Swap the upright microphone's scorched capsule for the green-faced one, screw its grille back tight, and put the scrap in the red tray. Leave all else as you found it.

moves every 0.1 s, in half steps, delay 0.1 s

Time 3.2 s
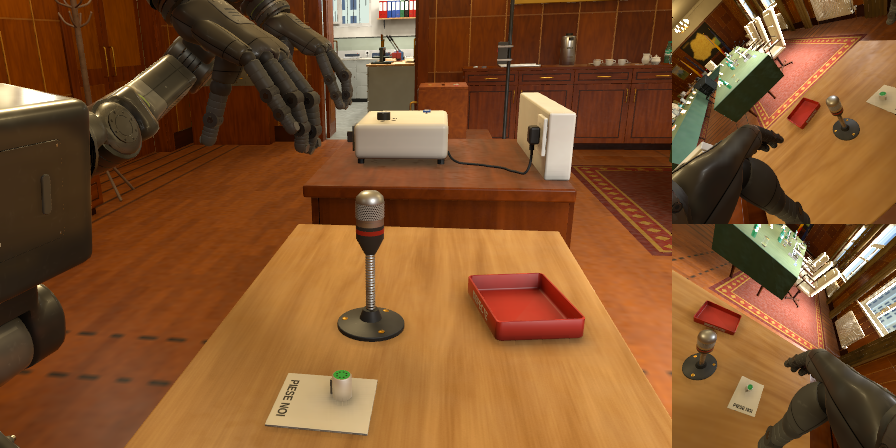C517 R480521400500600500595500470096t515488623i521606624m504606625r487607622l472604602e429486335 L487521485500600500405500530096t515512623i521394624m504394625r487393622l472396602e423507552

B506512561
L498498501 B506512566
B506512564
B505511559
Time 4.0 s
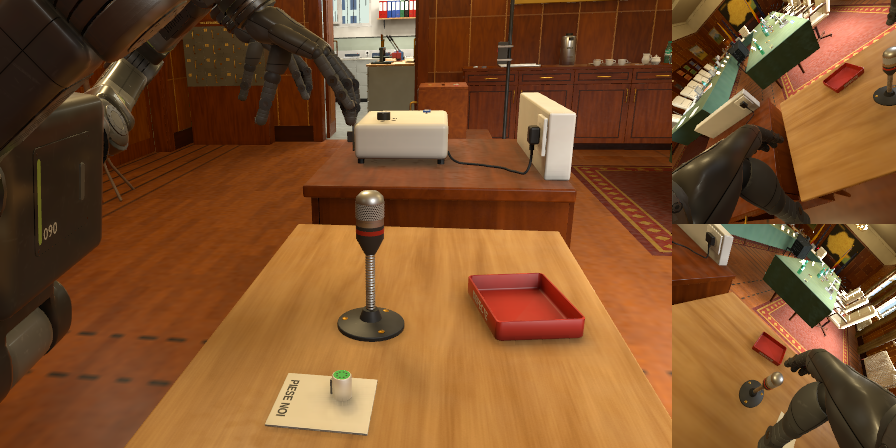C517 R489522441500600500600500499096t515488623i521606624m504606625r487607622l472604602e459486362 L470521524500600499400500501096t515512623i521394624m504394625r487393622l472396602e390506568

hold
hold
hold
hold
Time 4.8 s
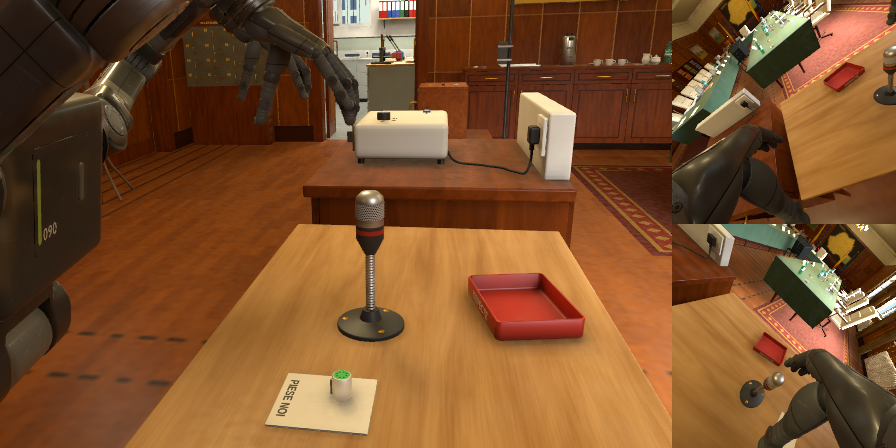C517 R489521440500600500600500499096t515488623i521606624m504606625r487607622l472604602e459486362 L470521523500600500400500501096t515512623i521394624m504394625r487393622l472396602e390506568

Ri501500500r500495501
Rm501500500r500472499l501485506
Ri502500500m502500500r501440477l505454502
Rr502443452l507438477
Rr506470449l506455454
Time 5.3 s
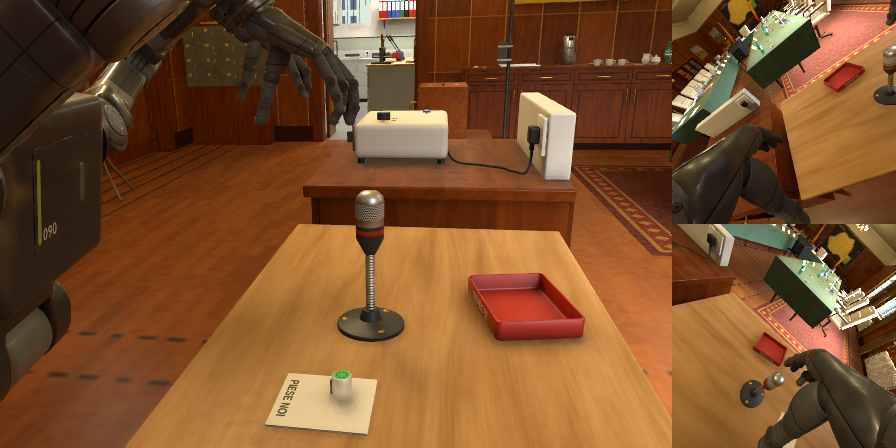C517 R489521440500600500600500499096t515488623i523605624m505606625r485556609l472568608e459486362 L470521523500600500400500501096t515512623i521394624m504394625r487393622l472396602e390506568

Rr502494470l504484459
Rr500499493
Rr500500497l501500495
Rl501501498
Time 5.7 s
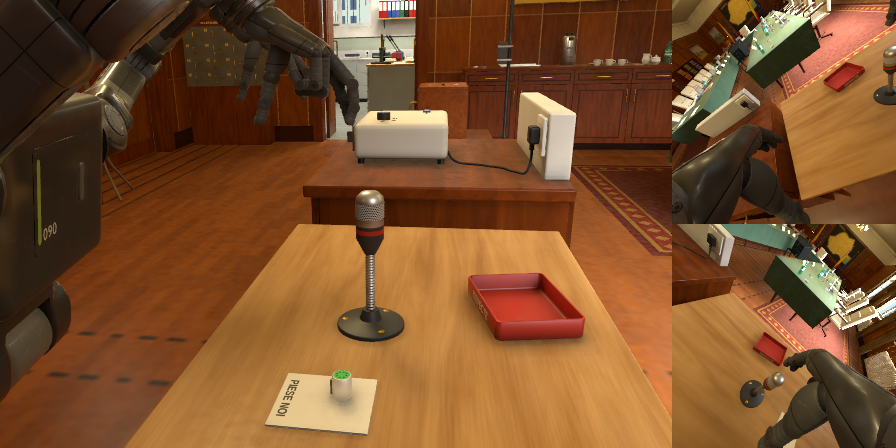C517 R489521440500600500600500499096t515488623i523606624m506606625r491539569l478539561e459486362 L470521523500600500400500501096t515512623i521394624m504394625r487393622l472396602e390506568

Li501500500r500505501
Lm501500500r500528499l501515506
Li502500500m502500500r501559478l505546502
Lr502557452l507562477
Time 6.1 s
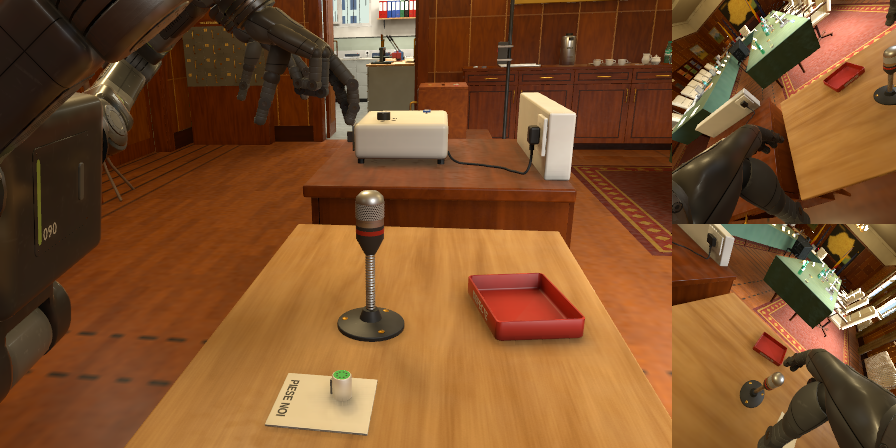C517 R489521440500600500600500499096t515488623i523606624m506606625r490540566l479539560e459486362 L470521523500600500400500501096t515512623i522395624m505394625r487414622l473406607e390506568

Lr503531449l505545453
Ll502516461
Ll500500480
Ll501500496
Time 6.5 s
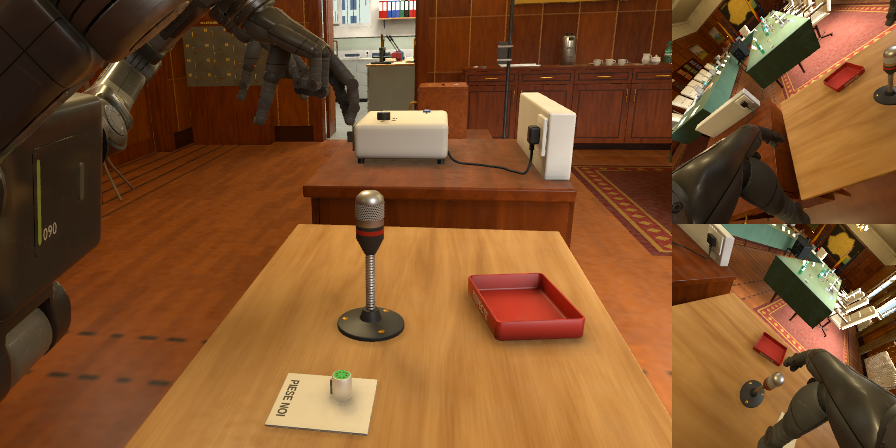C517 R489521440500600500600500499096t515488623i523606624m506606625r490540566l479539560e459486362 L470521523500600500400500501096t515512623i523394624m506394625r490460568l478462564e390506568

R499498493t500504501i500493501m500496500 Lt500496501i500507501m500504500r500500499l501500497
R500500478t500510501i500487501m500490500 Lt500490501i500513501m500510500
R500502457t500511501i500486500m500488500 Lt500489501i501514500m500512500
R502504431t500513500i501489500m500488500 Lt500487500i501511500m500512500
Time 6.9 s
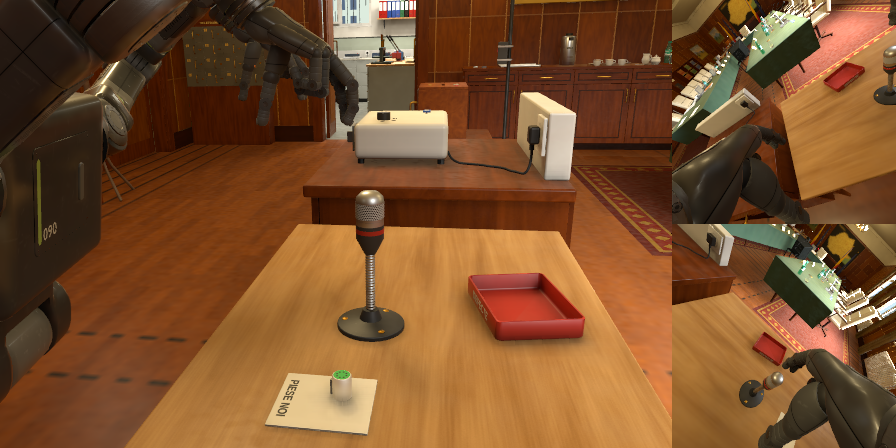C517 R489522438500600500600500499087t515495624i523595626m506599625r490540566l479539560e459487358 L470521523500600500400500501086t515505624i523405626m506401625r490460566l479461560e390506568

R505506412t500512500i501488500m500488500 Lt500488500i500512500m500512500
R507506400t500512500i500494500m500488500 Lt500488500i500506500m500512500
R505506395t500506500i500495500m500490500 Lt500494500i500505500m500506500
R506506395t500504500i500497500m501495500 Lt500496500i500503500m500505500
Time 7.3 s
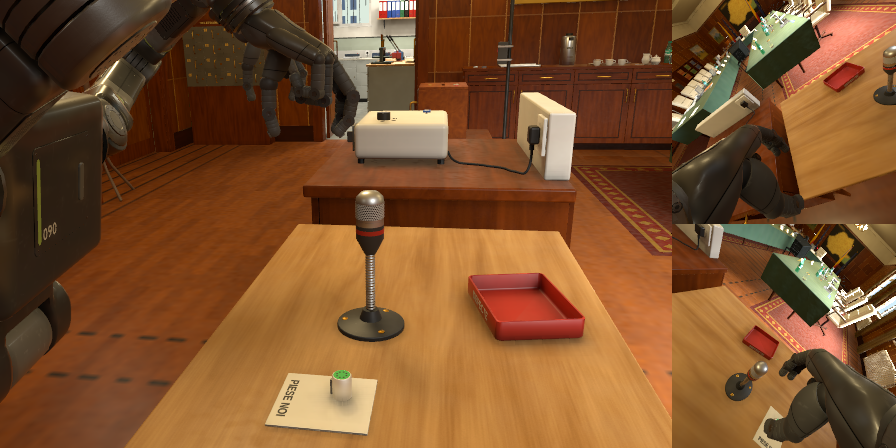C517 R491523420500600500600500498058t515510624i524583625m506583625r490540566l479539560e454492341 L470521523500600500400500501058t515490624i524417625m506416625r490460566l479461560e390506568

R506508395t500501500i500499500m500499500 Lt500499500i500501500m500501500
R507508395t501514499i499493500m500494499r500500498l500500498e451534416 Lt501485499i499507500m500508499r500500498l500499498
R507508395t500503500i500499500m500499500r499500500l500499500 Lt500497500i500501500m501502500r501500500l500499500
R506506395
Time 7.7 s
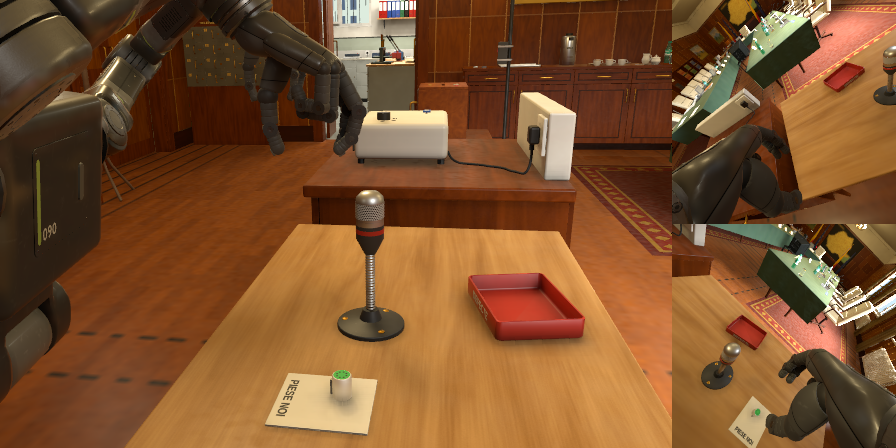C517 R492525399500600500600500499045t516518624i523577625m506578625r490540565l479539559e445499324 L470521523500600500400500501044t516481624i523422625m506422625r490460565l478461559e391507568

R505506396r500500501l500500501 Lr500500501
R505506403 Lm500499500
R505506417
R503504438
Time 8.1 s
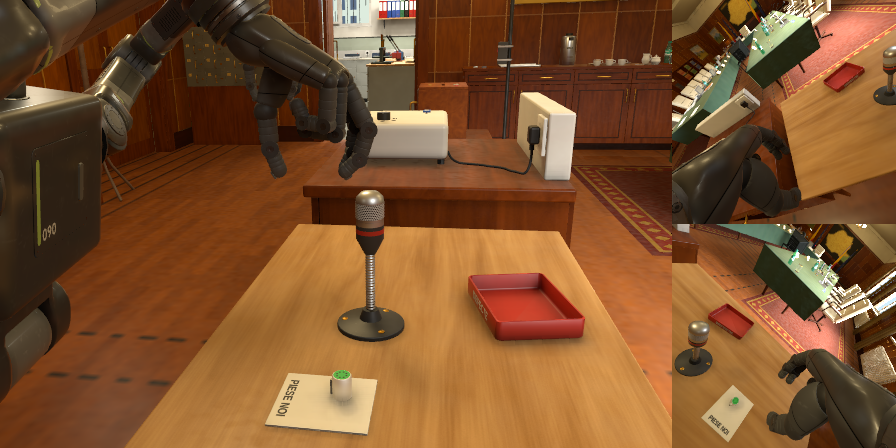C517 R493527379500600500600500499050t515515624i524579625m506579625r490540566l479539560e435508312 L470521523500600500400500501049t515485624i524421625m507421625r490460566l478460560e391507568

R503502461
R502500483
hold
hold
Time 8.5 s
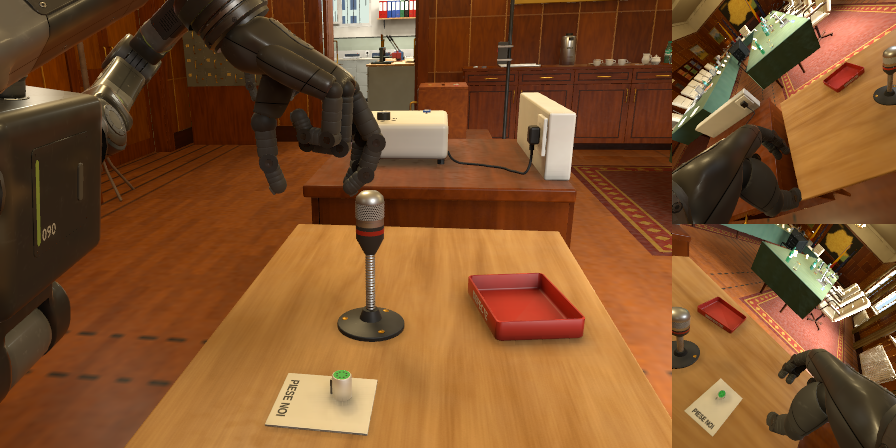C517 R494527372500600500600500499050t515515624i524579625m506579625r490540566l479539560e432510310 L470521523500600500400500501049t515485624i524421625m507420625r490460566l478460560e390507568

R498498499
hold
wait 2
R498498499 L498496499
hold
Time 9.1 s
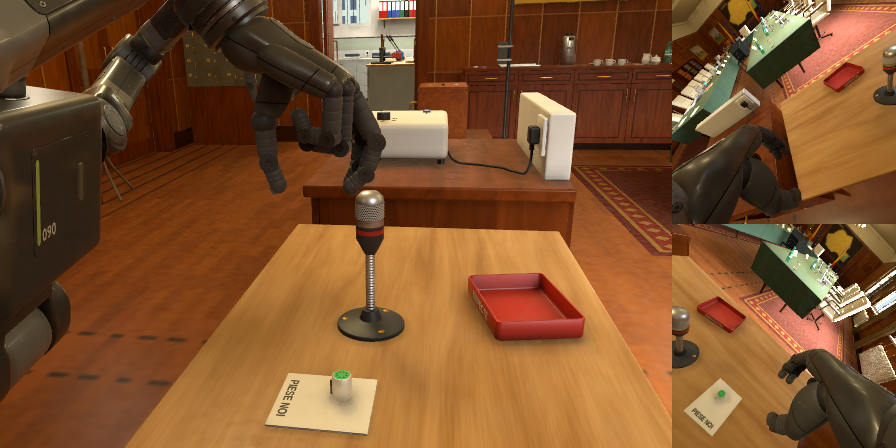C517 R494527372500600500600500499050t515515624i524579625m506579625r490540566l479539560e432510310 L470521523500600500400500501049t515485624i524421625m507420625r490460566l478460560e390507568

hold
hold
hold
L500500500498500499500
L501500503496502498500
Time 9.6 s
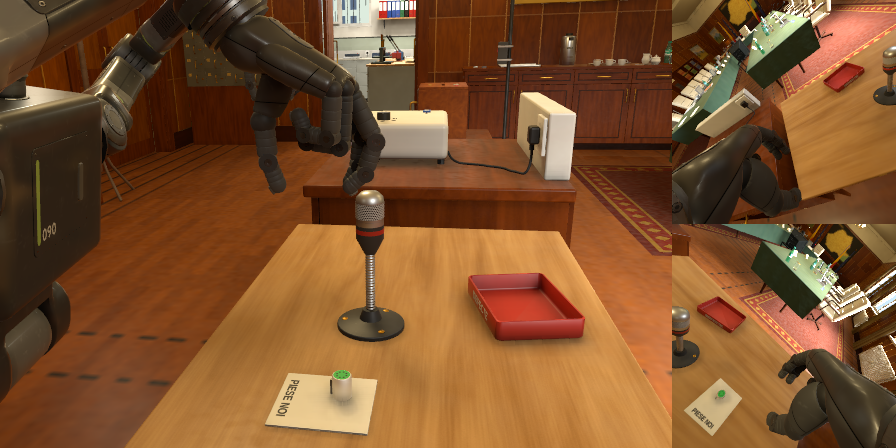C517 R494527372500600500600500499050t515515624i524579625m506579625r490540566l479539560e432510310 L470521523500600499400500501049t515485624i524421625m507420625r490460566l478460560e390507568

R498498499 L504502509494506499500
L507506513489510499500e506536510
L510510515488512498500e510546512
L516512513486516497500e520558513
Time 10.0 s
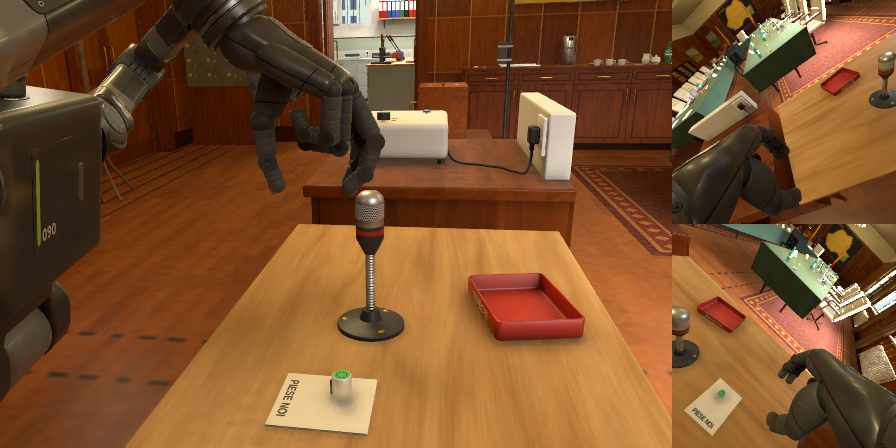C517 R494527372500600500600500499050t515515624i524579625m506579625r490540566l479539560e432510310 L471522525501600493400501507049t515485624i524421625m507420625r490460566l478460560e392514570

L522516509485520494500e532570512
L528518503483526493500e540576510
L536520492481532493500e552578505
L544522480482536491500e567576497
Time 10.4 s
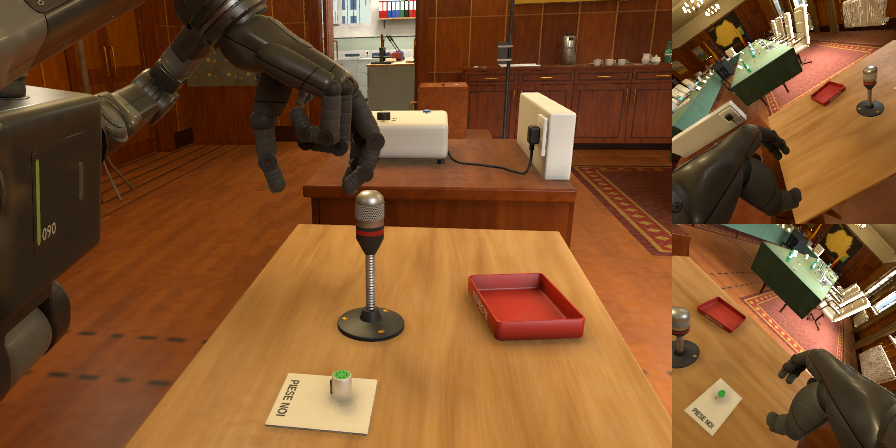C517 R494527372500600500600500499050t515515624i524579625m506579625r490540566l479539560e432510310 L477526525503598481403507524049t515485624i524421625m507420625r490460566l478460560e400529572

L551520463485540490500e583574489
Re498500499 L558518445486546488500e600566478
L565512423489550487500e610552467
L567506406490550488500e615536456
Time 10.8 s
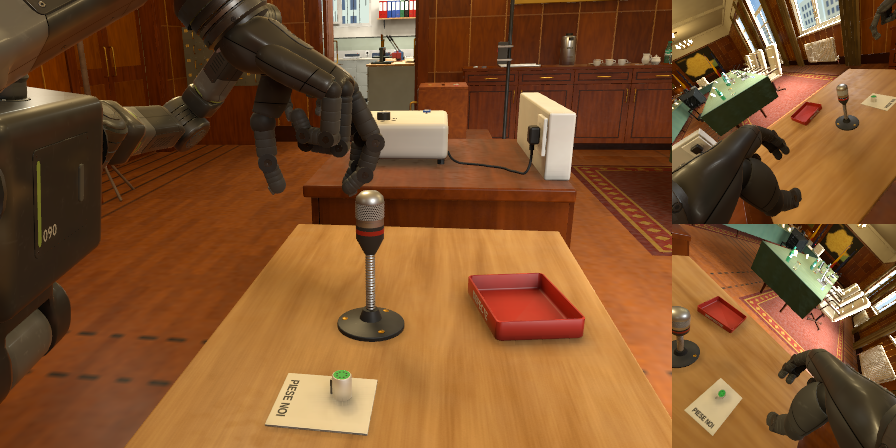C517 R494527372500600500600500499050t515515624i524579625m506579625r490540566l479539560e432509310 L489529515502595470416518551049t515485624i524421625m507420625r490460566l478460560e419542568

L566504388492552489500e621522446
L564500373496552491500e622506435
L558496363500550491500e615490427
L549496354504546493500e610476420
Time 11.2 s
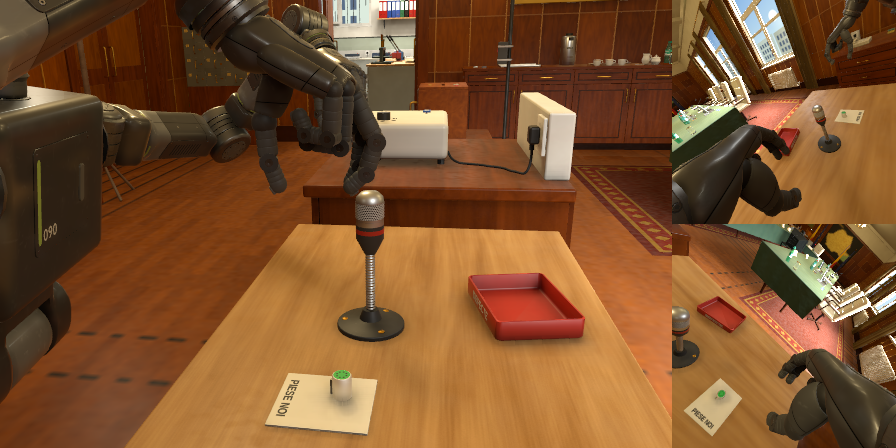C517 R494527372500600500600500498050t515515624i524579625m506579625r490540566l479539560e432509310 L502530491496594467441524577049t515485624i524421625m507420625r490460566l478460560e443544555

R496498498 L539496351508542493500e598464416
L530498351510538494500e589452411
L520496357514536491500e577446409
L511500370518532491500e562444413
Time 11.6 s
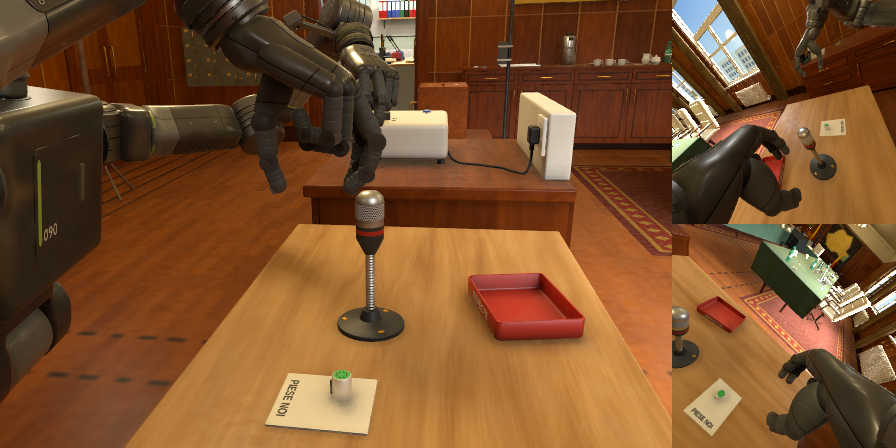C517 R494527372500600500600500498050t515515624i524579625m506579625r490540566l479539560e432509310 L509530461492597477466519592049t515485624i524421625m507420625r490460566l478460560e462535537

L506500386519526490500e546444420
L500500401519522490500e537446425
L497502415516520490500e529452432
L497504433516516490500e518458444
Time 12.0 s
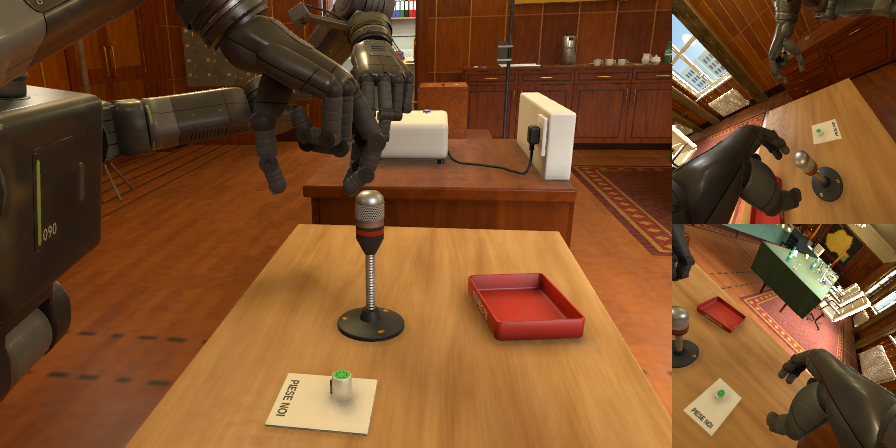C517 R494527372500600500600500498050t515515624i524579625m506579625r490540566l479539560e432509310 L510531441495600491484508598049t515485624i524421625m507420625r490460566l478460560e470524522

L498502447514512491500e511464454
L496500464511508492500e507472465
L496500478e505484478
L498498490502502496500
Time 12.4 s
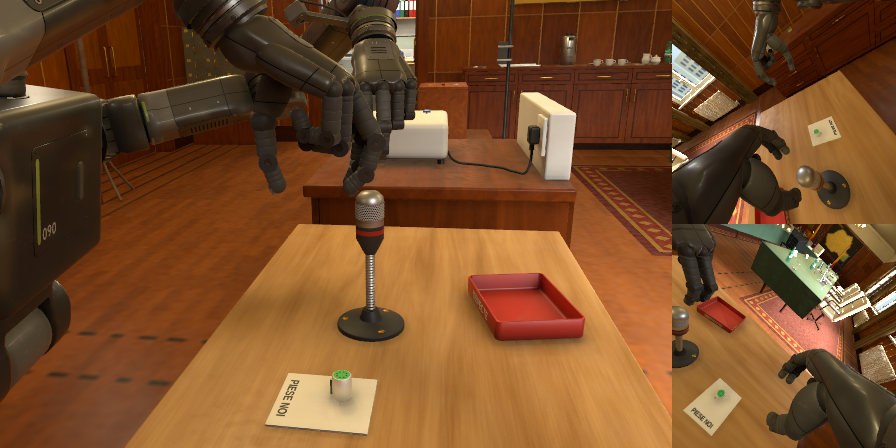C517 R494527372500600500600500499050t515515624i524579625m506579625r490540566l479539560e432509310 L510531432500600500490500600049t515485624i524421625m507420625r490460566l478460560e472517514

L498498499
hold
L496498503500500500500
hold
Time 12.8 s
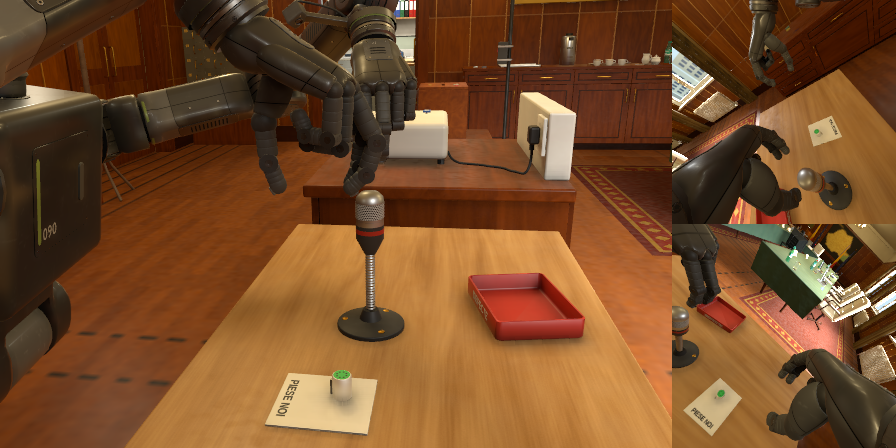C517 R494527372500600500600500499050t515515624i524579625m506579625r490540566l479539560e432509310 L510532432500600500491500600049t515485624i524421625m507420625r490460566l478460560e472517514

L497500501t500497500i500503500m500503500
L498512504500508500500t500495500
L498530504500516500500t501482497i499509499m499508498r500500498l501500498
L498550504500524500500t500496500i500502500m500502500r500500499l500501500
